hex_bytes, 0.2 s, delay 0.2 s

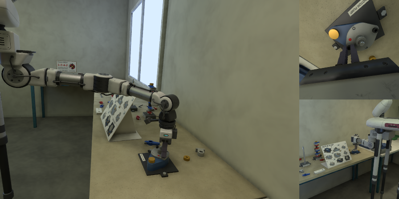R 90 388 695, 0 100 -1, 12 1 99, 11. Base. Camera 456, 2 22 98, 100 -7 0

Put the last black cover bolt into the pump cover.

800800800800800800C42800800800
